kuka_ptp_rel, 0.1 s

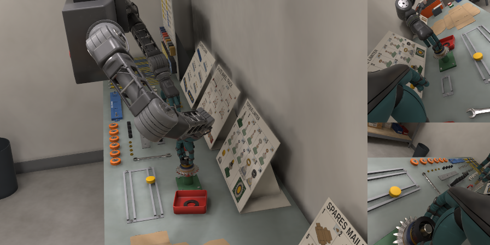R joints 32 55 -77 111 83 -52 -73, 278 -141 122, 0 0 -100, -40 91 -1, 41, tips 16 20 124, 23 77 125, 6 75 125, -11 43 55. L joints 68 76 -121 135 40 -23 7, 263 177 199, 1 0 -100, -34 94 -1, 96, tips 15 12 123, 23 -106 124, 6 -107 126, -10 -40 66. Torso joints 613. Camera 85 -1766 1024, 11 90 -41, 98 -16 -9

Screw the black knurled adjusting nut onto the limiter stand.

R: PTP_REL {A1 -2.50, A2 1.45, A3 0.93, A4 2.05, A5 -7.04, A6 4.52, A7 12.05}
R: GRIP(26.4)
L: PTP_REL {A1 -0.04, A2 -0.02, A3 0.02, A4 0.01, A5 -0.07, A6 -0.01, A7 0.07}
